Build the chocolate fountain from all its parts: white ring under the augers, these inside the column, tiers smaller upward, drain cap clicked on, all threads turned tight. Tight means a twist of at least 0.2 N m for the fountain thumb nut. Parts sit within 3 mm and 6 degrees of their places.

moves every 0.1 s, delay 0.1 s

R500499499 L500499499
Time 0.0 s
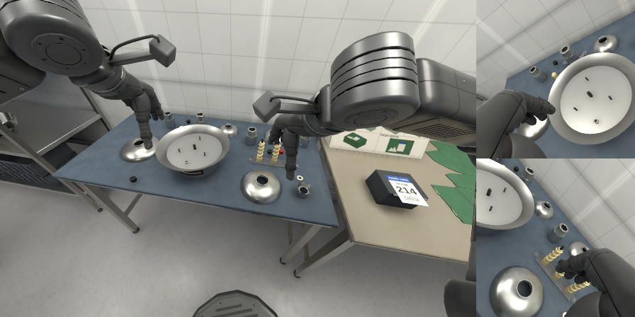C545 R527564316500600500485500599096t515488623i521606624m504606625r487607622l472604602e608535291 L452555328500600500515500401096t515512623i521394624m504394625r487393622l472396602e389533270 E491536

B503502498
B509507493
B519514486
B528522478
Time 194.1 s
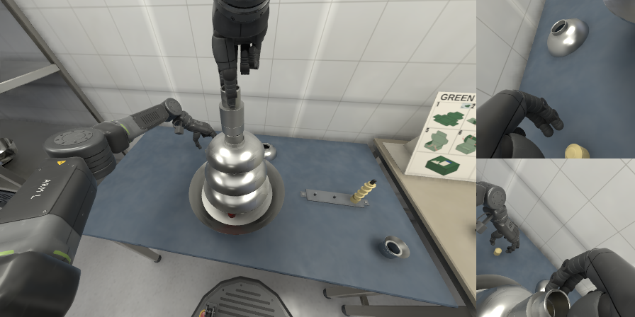C548 R496534321500600500492500600030t515525624i524569625m506569625r490542556l478542551e574496270 L461625386500600500406500466047t515484624i524422626m506422625r490459566l478461560e414561309 E510539

hold
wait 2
R501500498
R502502498501500500500
R502504498
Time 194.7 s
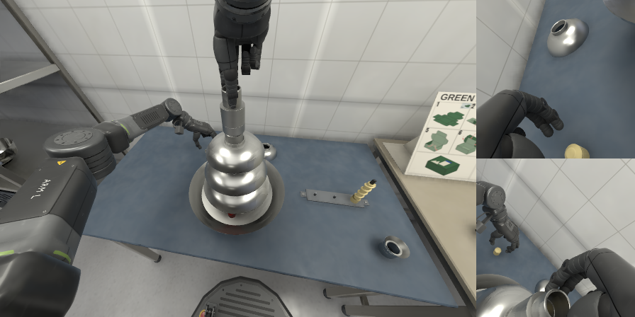C548 R497535321500600500492500600030t515525624i524569625m506569625r490542556l478542551e574496270 L461625386500600500406500466047t515484624i524422626m506422625r490459566l478461560e414561309 E510539

R501504499
R501503499
R501503499
R501503498
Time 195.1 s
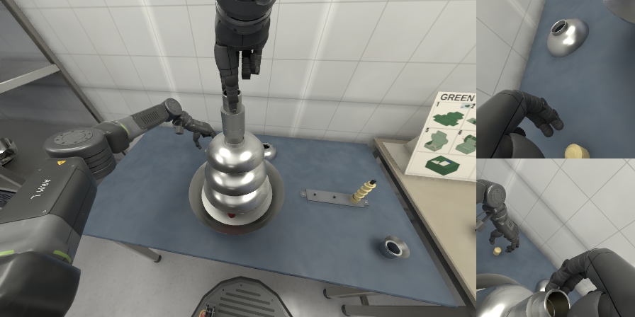C548 R497537321500600501492499600030t515525624i524569625m506569625r490542556l478542551e574497270 L461625386500600500406500466047t515484624i524422626m506422625r490459566l478461560e414561309 E510539

R501504498
R501504498t503521494m499490497r500501499
R501504498
R500503498
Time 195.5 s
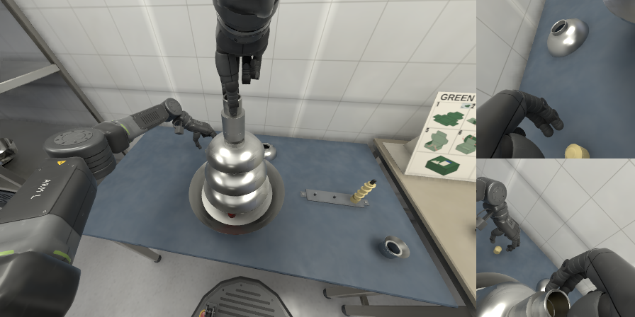C548 R497539321500600501492499600030t515525624i524569625m506569625r490542556l478542551e575498270 L461625386500600500406500466047t515484624i524422626m506422625r490459566l478461560e414561309 E510539

R500503499
R500504499
R501504498
hold
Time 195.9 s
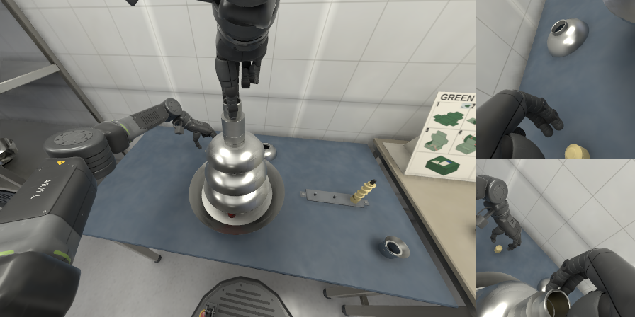C548 R497541321500600501492499600029t516525624i524569625m506569625r490543556l478542551e575498271 L461625386500600500406500466047t515484624i524422626m506422625r490459566l478461560e414561309 E510539

hold
hold
Rt501516496i499491498m500493498
R501501499t500505499i500497499m500497499
R501500499t500499500i500501500m500501500
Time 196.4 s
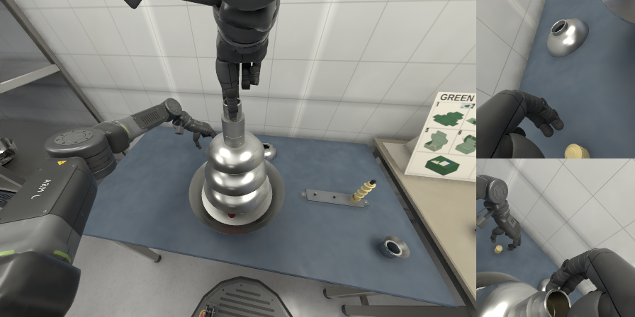C548 R497541321499600501492499600029t516525624i524569625m506569625r490543556l478542551e575498271 L461625386500600500406500466047t515484624i524422626m506422625r490459566l478461560e414561309 E510539

R501497499t500499500e499497498
R501487498t500499500i500502500m500502500
R502475498t500498500i500503500m500502500
R507471498500502500500t500496500i500505500m500505500r500499501l500499501
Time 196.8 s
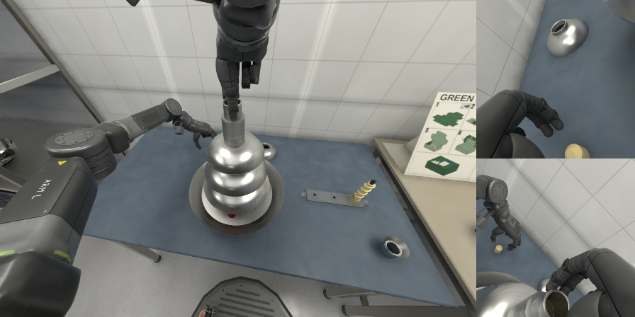C548 R497540321500600501492499600034t516522624i524570625m506571625r490543556l478542551e575497270 L461626386500600500406500466047t515484624i524422626m506422625r490459566l478461560e415561309 E510539

R516476498500504500500m500504500r500499502
R531491499500508500500r500500505l501498505
R544506499500511501500m501501500r500499504l501499504e529502488
R555522499500515500500t499500500r500499507
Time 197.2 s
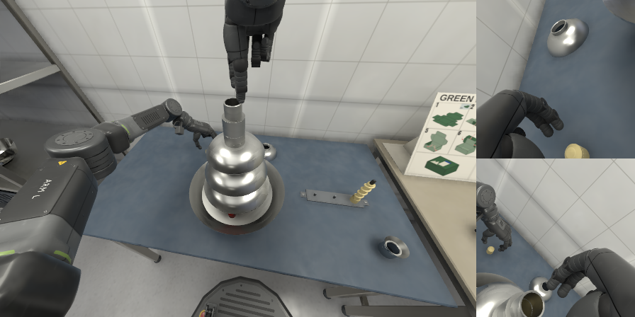C548 R503531321500600501497499600042t516519624i524575625m506575625r490542558l478540553e578496268 L461626386500600500406500466047t515484624i524422626m506422625r490459566l478461560e415561309 E510539

R559531498500516500500l500500502
R560537498500517500500r500499505
R559537499500516500500r500500502l500500502e538516488
R560538499499516499500e536517486
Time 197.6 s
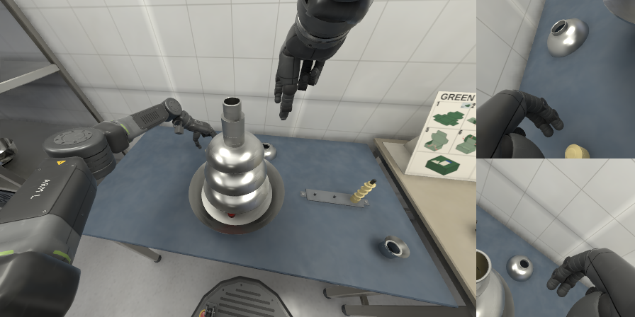C548 R525542320499600501518499598042t515518624i524575625m507576625r490540565l478540556e593500262 L461625386500600500406500466047t515484624i524422626m506422625r490459566l478461560e414561309 E510539

R559537498499516499500l500500502e534519486
R560539498500517500500e533522486
R559537499500517500500
R559537499500516500500l501500501
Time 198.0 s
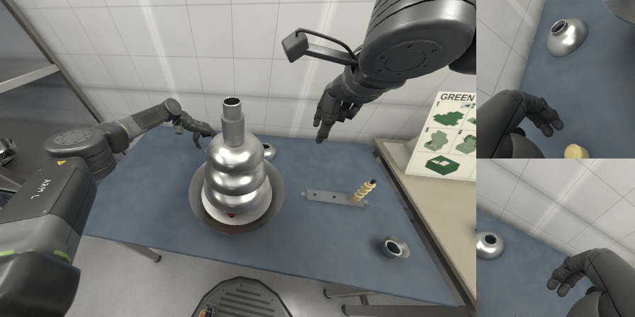C548 R548558320499600500540500592042t515518624i524575625m507576625r490540566l478540559e608507256 L461625386500600500406500466047t515484624i524422626m506422625r490459566l478461560e414561309 E510539

R559538498499516499500
R560537499500516499500e525525483
R559537499500516499500e522523482
R558537499500516499500
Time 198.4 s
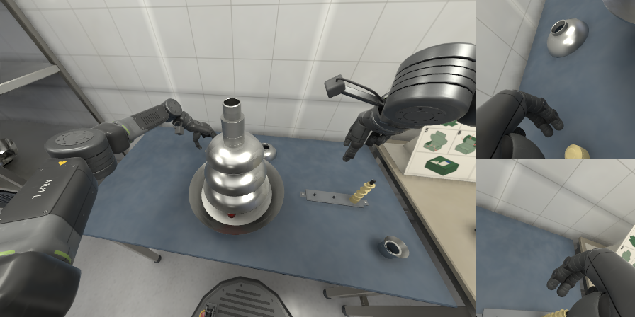C548 R572574320499600500559500580042t515518624i524575625m507576625r490541566l479539559e619518250 L461626386500600500406500466047t515484624i524422626m506422625r490459566l478461560e414561309 E510539

R558537498500517500500
R556536499500516500500
R550534499500514499500e511520490
R535530499500510499500e507514494
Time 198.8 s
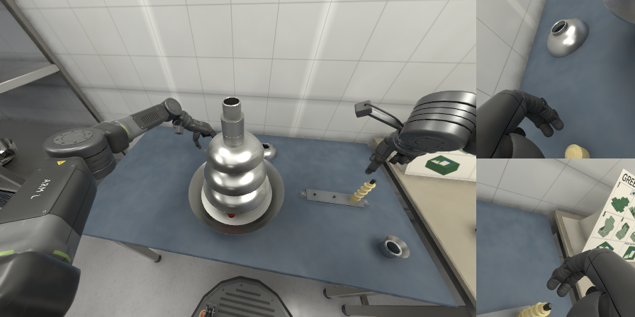C548 R595589320499600500576501565042t515518624i524575625m507576625r490541566l479540559e627528242 L461625386500600500406500466047t515484624i524422626m506422625r490459566l478461560e414561309 E510539

R520523499500506499500e505513498
R508514499
hold
hold
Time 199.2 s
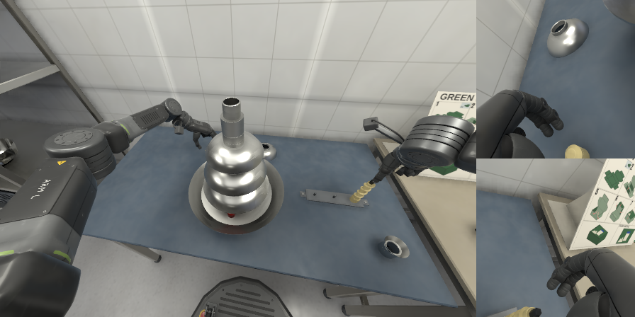C548 R606599320500600499582500557042t515518624i524575625m507576625r490541566l479540559e629534241 L460625386500600500406500466047t515484624i524422626m506422625r490459566l478461560e414561309 E510539

hold
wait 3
R498498500
hold
hold
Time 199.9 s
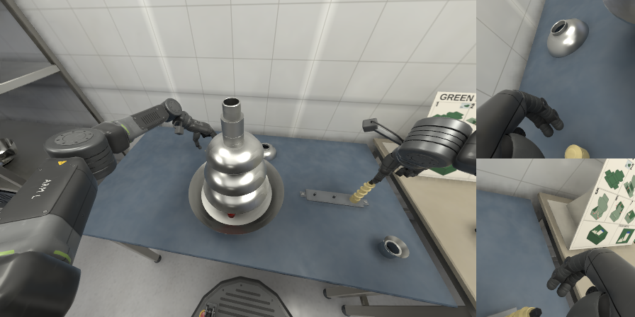C548 R605599320500600500582500557042t515518624i524575625m507576625r490541566l479540559e629534241 L461625386500600500406500466047t515484624i524422626m506422625r490459566l478461560e414561309 E510539

R499499499
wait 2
R498510499i500499500m500499500
R498522500t501506499i499497499m500497499
R498529500t500502500i500498500m500498500
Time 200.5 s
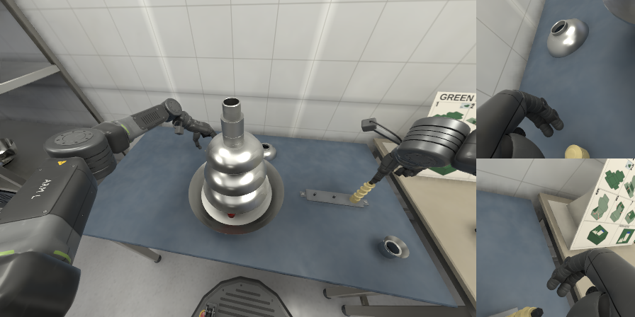C548 R605600320500600500582500557042t515518624i524575625m507576625r490541566l479540559e629534242 L461625386500600500406500466047t515484624i524422626m506422625r490459566l478461560e414561309 E510539

R499526500501500500500t500504500i500498500m500498500e501517505
R499515499t501511498i499495499m500495499r500500498l500500498
R500505498t500501500i499500500m500499500r500499500l500499500
R500498499t500507499i500496500m500496499r500500499l500500499
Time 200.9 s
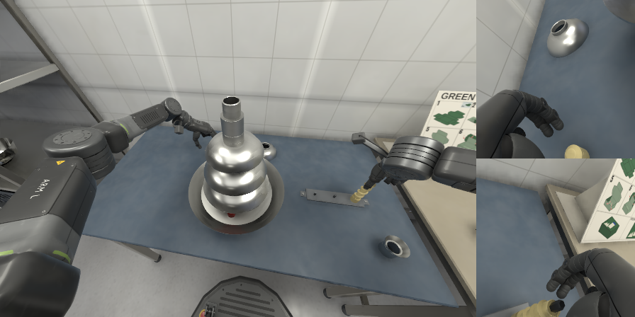C548 R604610319500600500582500557033t515524624i524572625m507572625r490541565l479540559e629539243 L460625386500600500406500466047t515484624i524422626m506422625r490459566l478461560e413561309 E510539

Rt499495501i501501501m500501501r500500501l500500501
hold
hold
Rt500502500i500497500m500497500
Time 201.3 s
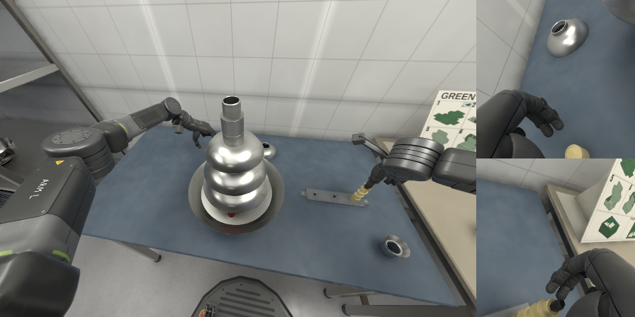C548 R604610320500600500582500557031t515525624i524571625m507571625r490540566l479539559e629539243 L460625386500600500406500466047t515484624i524422626m506422625r490459566l478461560e413561309 E510539

Rt500505500i500495500m500495500
Ri500495500m500495500
Rt500504500i500495500m500495500
Rt500503500i500495500m500495500
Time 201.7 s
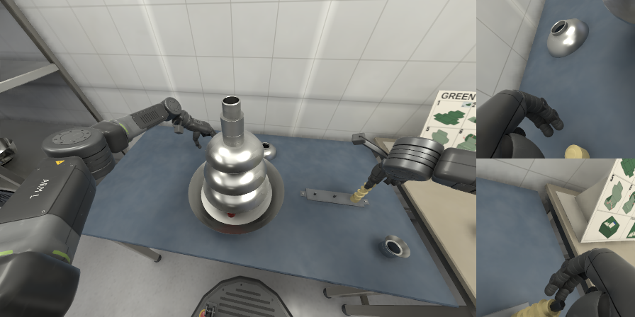C548 R604610320500600500582500557023t515528624i524566625m507566625r490540566l479539559e629539243 L461625386500600500406500466047t515484624i524422626m506422625r490459566l478461560e413561309 E510539

Rt500503500i500494500m500497500
Rt500499500i500494500m500500499
Rt500503499i499499499m500498499
Rt501508498i499498499m500496499r500500498l500500499
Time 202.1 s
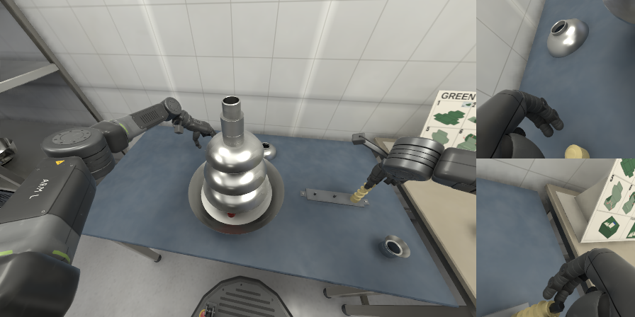C548 R604610320500600500582500557021t515527625i524561626m507564625r490540566l479539559e629539243 L461625386500600500406500466047t515484624i524422626m506422625r490459566l478461560e413561309 E510539

Rt501511498m500495499r500500497l500500497
R499497499t501509498i499497499l501500497
R498485499i499496498r500500497
R495471500500499500500r500500497l501501498
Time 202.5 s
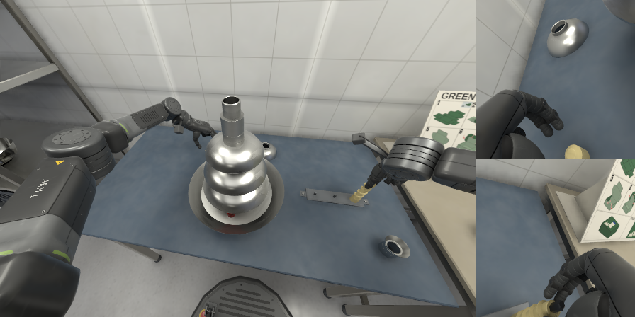C548 R604610319500600500582500557019t515529624i524563626m507564626r490540563l479539557e629539243 L460625386500600500406500466047t515484624i524422626m506422625r490459566l478461560e413561309 E510539

R484458500500495500500i500495499m499495498l500500498
R471453499500492500500t501509498r500500497l500500498
R459450499500489500500t501510498m499494498l500500498e490476509
R453450500500487500500t501511497i499494498r500501497l500501498e487472512
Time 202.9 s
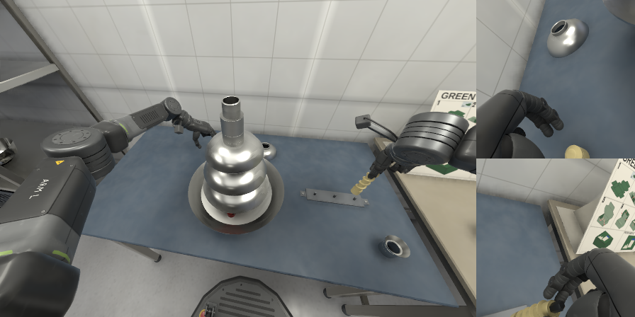C548 R597594320500600500577500563019t515529624i524562626m506564625r491540560l479540554e628535243 L460625386500600500406500466047t515484624i524422626m506422625r490459566l478461560e413561309 E510539

R451450500500486500500l500501498
R451452499499486500500
R452451499499487500500r499501499l500501499
R451450499500487501500e478471514
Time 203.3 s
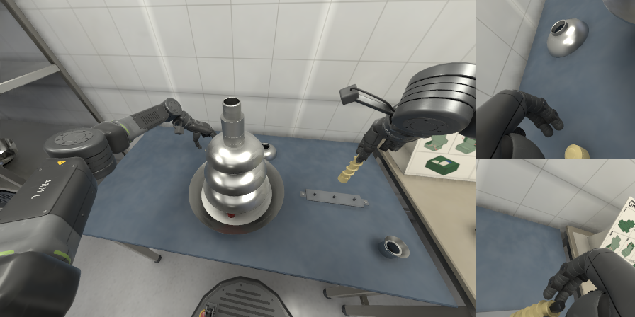C548 R577575320500600500564500577018t515529624i524562625m506563625r491541557l479541552e623524248 L461625386500600500406500466047t515484624i524422626m506422625r490459566l478461560e414561309 E510539

R451450499500486501500e476471513
R452450499500486500500i499495499r500501499e474472513
R451450499500486500500e472473513
R452451499500487501500e471474512
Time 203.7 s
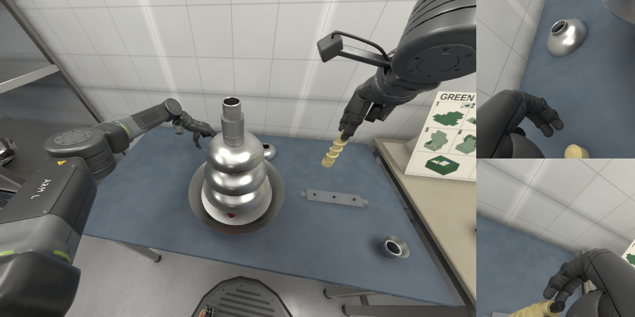C548 R558555320501600500549500587018t515529624i524562626m506563625r490542556l478542551e613513254 L461625386500600500406500466047t515484624i524422626m506422625r490459566l478461560e414561309 E510539

R452451499500487501500e469476512
R452450499500487500500e467477511
R452450499501486500500e464478511
R452450499501486500500e463479509
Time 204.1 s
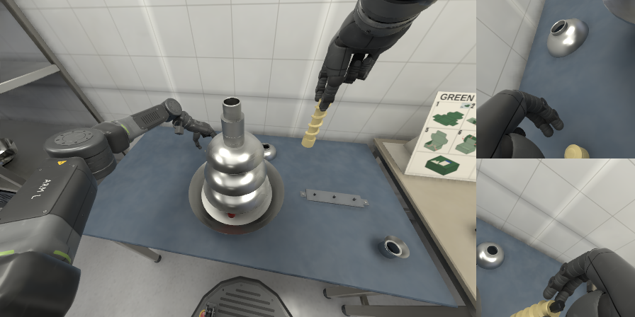C548 R538536321500600499532500595018t515529624i524562626m506563626r490542556l478542551e601502258 L461625386500600500406500466047t515484624i524422626m506422625r490459566l478461560e414561309 E510539

R453450499500487501500e461480509
R452451499500487501500t500511497m500494497r500501499l500500499e458482508
R453453499500487501500e456484507
R452455499501486500500e453486506
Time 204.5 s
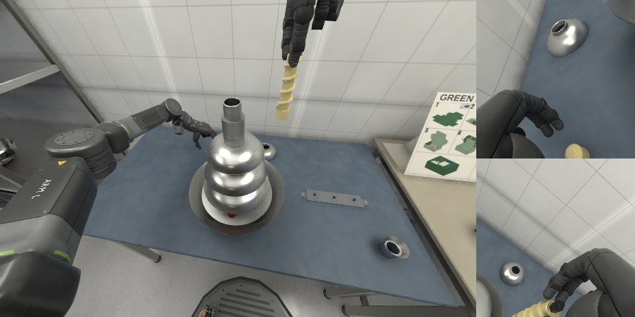C548 R519516321500600500514500599018t515529624i524562626m506563625r490543556l478542551e585494262 L461625386500600500406500466047t515484624i524422626m506422625r490459566l478461560e414561309 E510539

R452466499501486500500e455490506
R454480499501487500500e461495507
R466497499500490501500e476501507
R480506499500494501500
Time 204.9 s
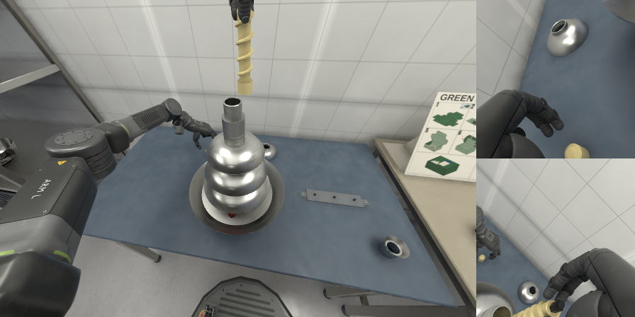C548 R500505321501600500495500600018t515529624i524562626m506563625r490543555l478542550e568490264 L461626386500600500406500466047t515484624i524422626m506422625r490459566l478461560e415561309 E510539

R493508499
hold
hold
hold
